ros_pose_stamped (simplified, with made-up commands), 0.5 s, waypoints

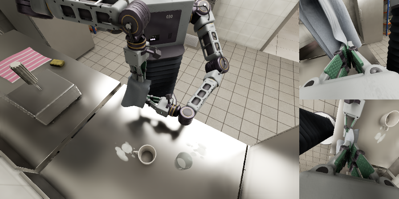R 444 -204 292, 0 0 -100, 72 -69 1, 4. L 443 -178 115, -68 -73 -7, -73 69 -1, 2. Camera 847 -264 705, -55 15 -82, 24 97 2
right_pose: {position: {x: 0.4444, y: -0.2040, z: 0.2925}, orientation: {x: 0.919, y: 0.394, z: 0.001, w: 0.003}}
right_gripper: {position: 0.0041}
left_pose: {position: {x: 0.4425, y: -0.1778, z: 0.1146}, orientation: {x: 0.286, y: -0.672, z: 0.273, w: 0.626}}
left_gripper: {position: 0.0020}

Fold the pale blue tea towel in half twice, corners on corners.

right_pose: {position: {x: 0.4445, y: -0.2039, z: 0.2885}, orientation: {x: 0.919, y: 0.394, z: 0.001, w: 0.003}}
right_gripper: {position: 0.0000}
left_pose: {position: {x: 0.4387, y: -0.1768, z: 0.1146}, orientation: {x: 0.404, y: -0.630, z: 0.280, w: 0.601}}
left_gripper: {position: 0.0000}
